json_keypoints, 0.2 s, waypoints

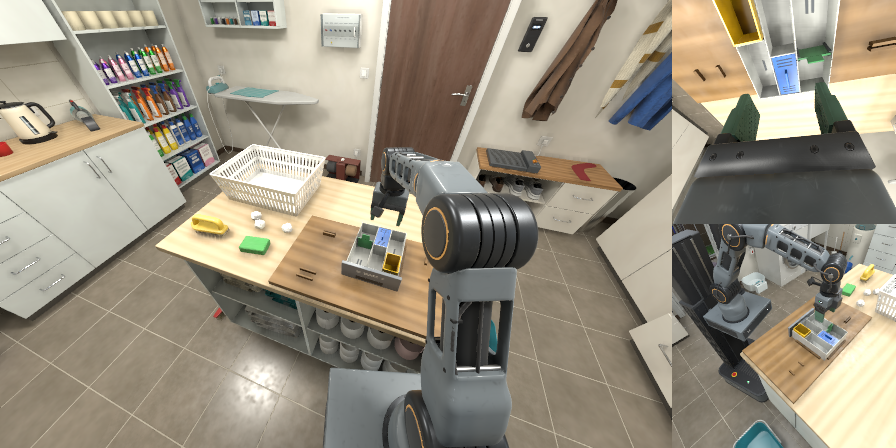R 556 48 205, 0 0 -100, 29 96 0, 69. Base. Camera 22 172 675, 72 4 -69, 6 -100 0
{"arm": {"points": [555.7, 47.7, 324.6, 543.4, 4.8, 204.6, 568.8, 90.4, 204.7]}, "base": [0.0, 0.0, 0.000]}

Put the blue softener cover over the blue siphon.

{"arm": {"points": [552.7, 48.7, 329.2, 536.2, -6.0, 209.3, 568.7, 103.3, 209.2]}, "base": [0.2, 0.0, 0.000]}
